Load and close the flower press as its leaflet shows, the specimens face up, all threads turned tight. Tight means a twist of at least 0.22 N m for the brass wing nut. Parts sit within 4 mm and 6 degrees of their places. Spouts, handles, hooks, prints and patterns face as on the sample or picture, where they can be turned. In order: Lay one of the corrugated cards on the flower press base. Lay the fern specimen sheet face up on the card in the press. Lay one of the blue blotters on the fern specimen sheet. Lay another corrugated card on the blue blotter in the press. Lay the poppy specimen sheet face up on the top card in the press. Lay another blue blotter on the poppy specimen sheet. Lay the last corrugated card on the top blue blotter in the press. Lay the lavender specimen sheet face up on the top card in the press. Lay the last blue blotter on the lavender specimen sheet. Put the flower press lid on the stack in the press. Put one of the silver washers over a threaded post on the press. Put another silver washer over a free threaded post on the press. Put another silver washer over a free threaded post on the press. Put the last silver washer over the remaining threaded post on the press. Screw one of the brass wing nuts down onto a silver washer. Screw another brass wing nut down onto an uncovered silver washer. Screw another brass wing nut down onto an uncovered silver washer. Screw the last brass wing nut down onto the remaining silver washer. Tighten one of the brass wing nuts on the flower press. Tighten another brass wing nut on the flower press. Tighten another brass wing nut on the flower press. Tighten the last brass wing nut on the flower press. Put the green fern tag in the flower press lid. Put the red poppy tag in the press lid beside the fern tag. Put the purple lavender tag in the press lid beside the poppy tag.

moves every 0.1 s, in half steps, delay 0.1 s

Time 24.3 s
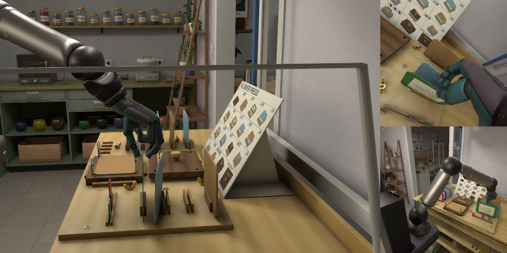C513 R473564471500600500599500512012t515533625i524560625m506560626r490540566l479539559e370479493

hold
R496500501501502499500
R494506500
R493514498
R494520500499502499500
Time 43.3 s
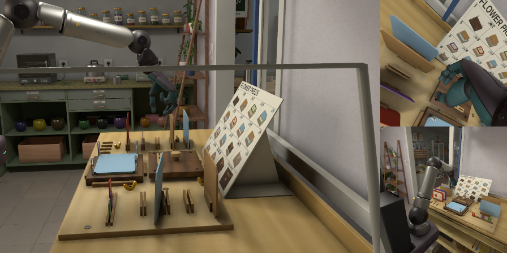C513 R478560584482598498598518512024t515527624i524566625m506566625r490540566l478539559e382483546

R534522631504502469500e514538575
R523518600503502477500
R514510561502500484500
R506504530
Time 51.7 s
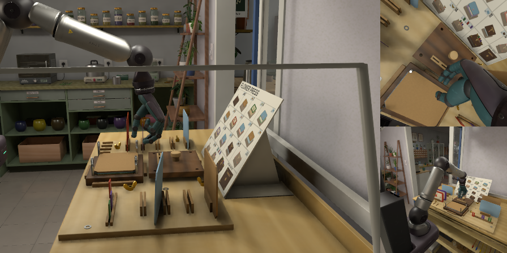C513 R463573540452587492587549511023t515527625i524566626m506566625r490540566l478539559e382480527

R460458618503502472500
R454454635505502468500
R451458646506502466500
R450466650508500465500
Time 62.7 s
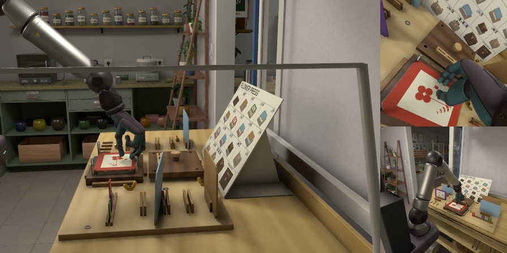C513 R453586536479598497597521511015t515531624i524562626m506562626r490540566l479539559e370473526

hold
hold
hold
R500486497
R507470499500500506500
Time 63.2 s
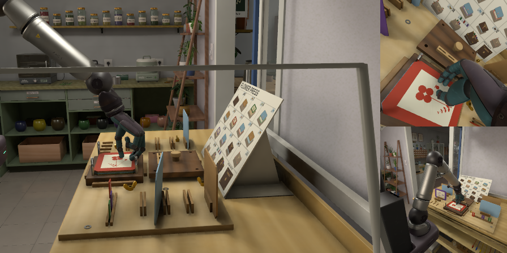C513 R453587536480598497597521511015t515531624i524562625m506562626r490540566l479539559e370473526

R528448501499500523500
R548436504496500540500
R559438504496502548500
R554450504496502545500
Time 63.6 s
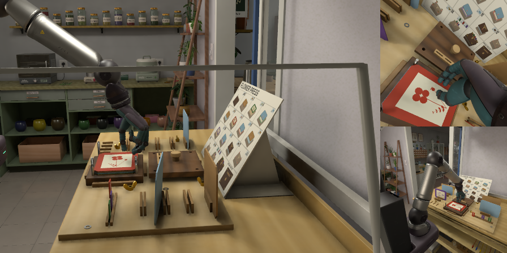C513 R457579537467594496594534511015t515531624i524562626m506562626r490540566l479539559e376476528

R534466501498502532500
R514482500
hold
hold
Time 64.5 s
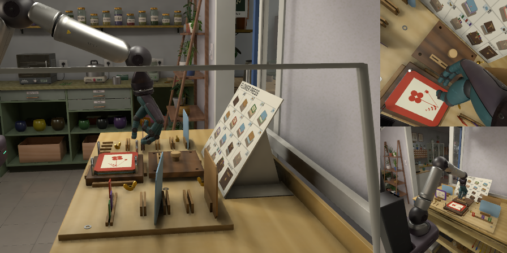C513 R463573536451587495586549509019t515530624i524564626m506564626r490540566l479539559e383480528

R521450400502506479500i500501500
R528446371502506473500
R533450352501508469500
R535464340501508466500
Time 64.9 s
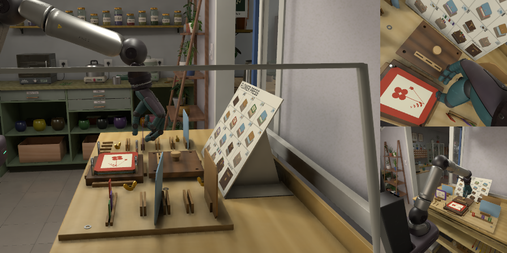C513 R468566520462592497592538507023t515528624i524567626m506566626r490540566l479539559e379478521

R536478333502508465500
R536488330501508463500
R536496330499510465500
R535502337499510465500
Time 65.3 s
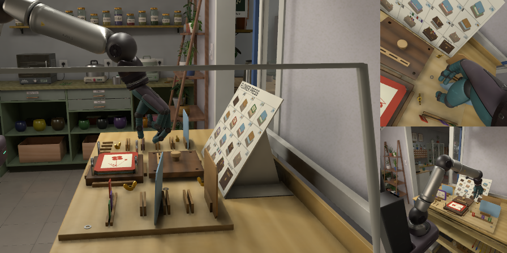C513 R475563494480598500598520503023t515528624i524567626m506566626r490540566l479539559e378478510

R532508351499508467500
R525510382498506474500
R516510415499504482500
R508504454
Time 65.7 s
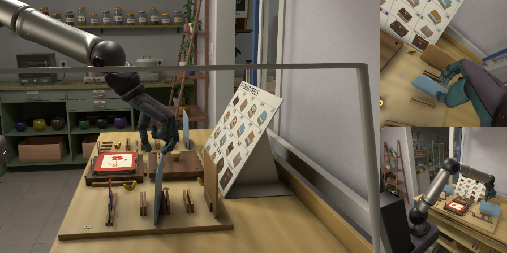C513 R482564471497600500600503499023t515528624i524567626m506566626r490540566l479539559e379482499

R502502479500502494500
hold
hold
hold
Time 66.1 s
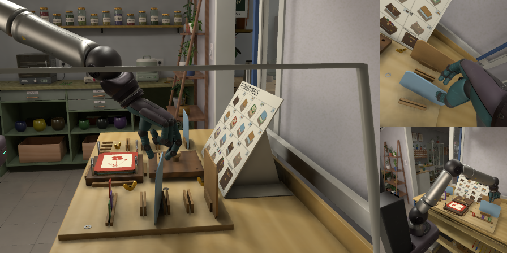C513 R483565467500600500600500498023t515528624i524567626m506566626r490540566l479539559e379483497

hold
hold
R498498504
hold
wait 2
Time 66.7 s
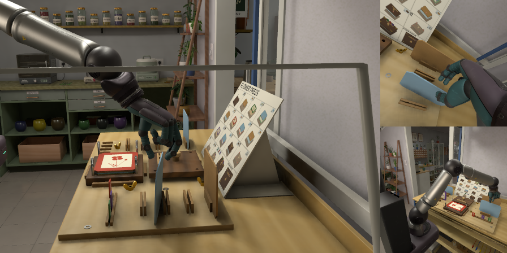C513 R483565467500600500600500498023t515528624i524567626m506566626r490540566l479539559e379483497

hold
R499516501t500505500i500494500m500494500
R499532501
R499536501i500494500m500494500
R499526501t500504500i500494499m500494499
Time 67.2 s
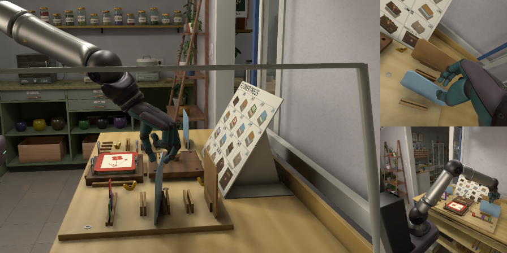C513 R483569467500600500600500498013t515532624i524561626m506560626r490540566l479539559e380484496

Ri500494500m500494500
Rt500504500i500495500m500495500
Rt500504500i500495500m500495500
Rt500504500i500495500m500496500
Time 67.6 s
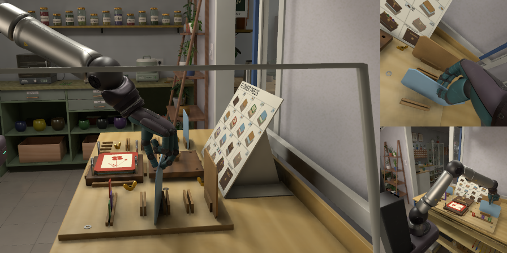C513 R483570467500600500600500498002t515536624i524554626m506554626r490540566l479539559e380484496

Rt500504500
R497498500t500503499i499498499m500498499
Rt501507497i498497498m499497497r500500498l500501498
Rt501511495i498496497m499495496r500500497l501500497
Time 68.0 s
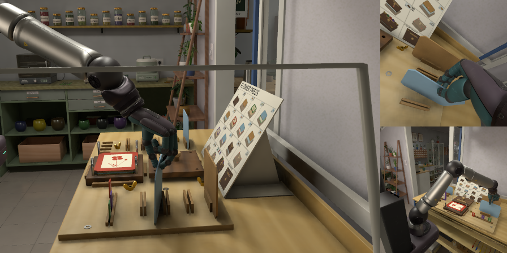C513 R483570467500600500600500498000t515537624i524552625m506552625r490540565l479539559e380484496

Rt501511496m499495497l501500497
Ri499495498r500500497l501500497
R497492503500498500500r500500497
R498482504500496500500l500500498
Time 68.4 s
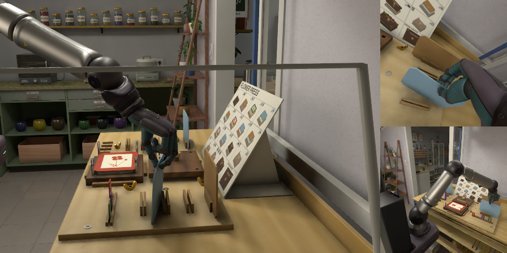C513 R483570467500600500600500498000t515538623i523552625m506552625r490540561l479539555e380484496

R497460508500492500500r500500497l500500498
R495436513500486500500
R489420529500482506500r500501497l500501498
R478420552500482517500
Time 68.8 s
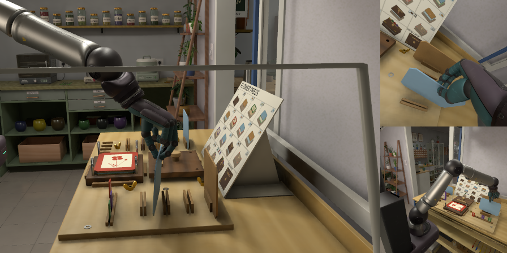C513 R482562469499600500600501505000t515538623i523552625m506552625r490540558l479540553e378482497

R466434583498484530500
R451458613498490544500m500495498r500501499l500501499
R440476637497494552500
R436490650497496558500
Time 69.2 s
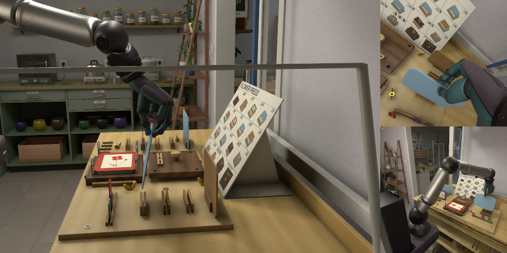C513 R475554485479598498597521512000t515538624i523552625m506552625r490542557l478541552e377479506

R438500658497498555500r499501499l500501499
R445508663496498551500
R455516667496498542500
R459522666496498540500
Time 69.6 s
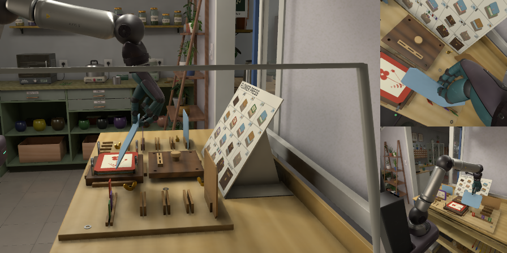C513 R465554511452588496587548512000t515538624i523552625m506552625r490542556l478542551e379478517

R463530652496498534500
R464538628496500531500
R467540593498500524500
R472538557500500520500
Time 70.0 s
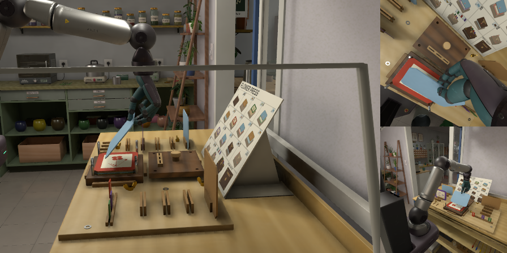C513 R458559533437578493577563511000t515538624i523552625m506552625r490542556l478542551e384481525

R481528529
R487516512
hold
hold
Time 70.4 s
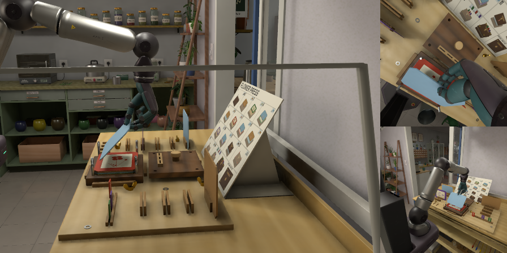C513 R456563537434574493574567511000t515538624i523552625m506552625r490542556l478542551e385482527

R499500499
Rt500509497r500501500
R497500497
R494506497500498500500
R487514495
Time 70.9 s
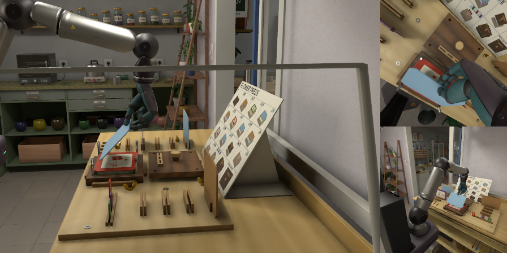C513 R456563537434575493574567512000t515538624i523552625m506552625r490543556l478542551e385482526

R482528495497496500500
R480538497497496500500
R492548497
R506554500
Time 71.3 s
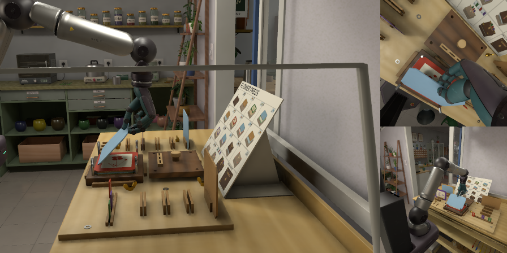C513 R453568537434574491573567512000t515538624i523552625m506552625r490543556l478542551e385482527

R520560500
R528562501
R525562501
R523558501
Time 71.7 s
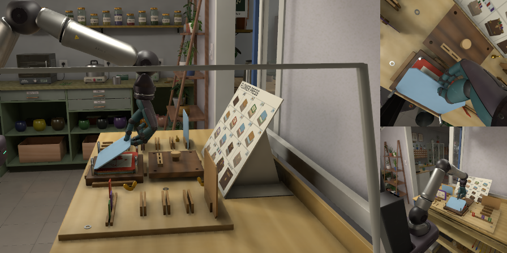C513 R457578537433574491573567512000t515538623i524552625m506552625r490543556l478542551e391487527

R514546500
R507530499
R503516500
hold
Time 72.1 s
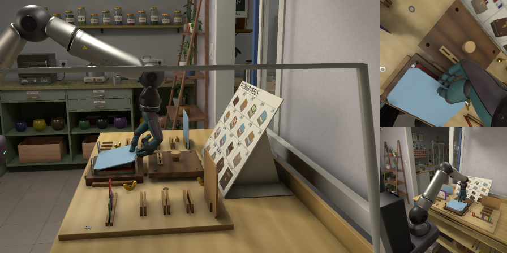C513 R459585537433574491573567512000t515539623i524554626m506553626r490543556l478542551e394490527

hold
R499500499
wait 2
Rt500508498i498492497m499493496
hold
R499500496
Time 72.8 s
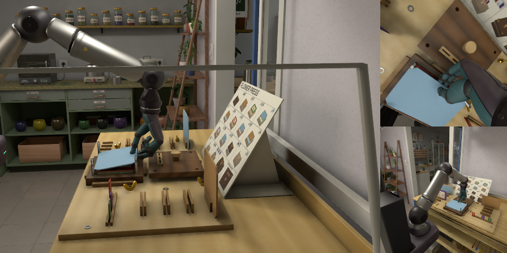C513 R459586537433574491573567512000t514538624i524554626m506553626r490543556l478542551e394490528

hold
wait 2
Rt500506498i499494498m500494497
R502500496500500500500t500502499i500498499m500498499
R509498497t500499500i500501500m500501500
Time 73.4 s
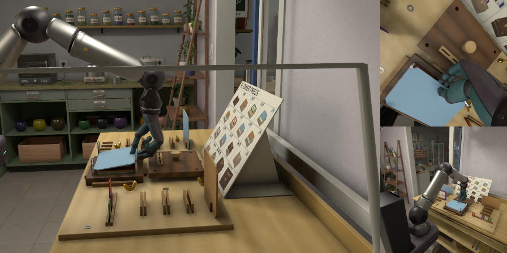C513 R460586537433574491573567512001t515538624i524555626m506553626r490543556l478542551e395491527

R517494498t500497500i500503500m500503500
R518478499502500490500t500495500i500505500m500505500
R517458500502500482500t500494500i499507499m500509499r500498503l501498504
R508432500504502469500t500497500i500505499m500506499r500497504l500499503
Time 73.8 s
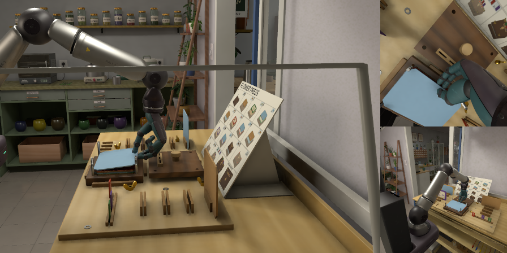C513 R463583537436576491575564513011t515533624i524560626m506559626r490542557l478541551e394490527

R503418500505502465500t500499501i500502500r500498506l501498506
R499434499503502472500l500499503
R499462499m501500500l500500503
Rr500500502l500500502
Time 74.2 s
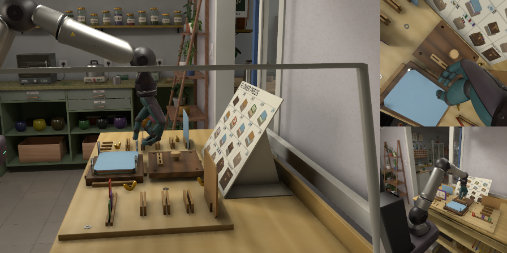C513 R464573537449586493585551513015t515532625i524562626m506562625r490540563l478540557e385482526

Rr500500502
Rr500500502
Rr500500502l501500501
R502496493500500497500t500495500i500504500m500504500l501500501
R510490482502500496500
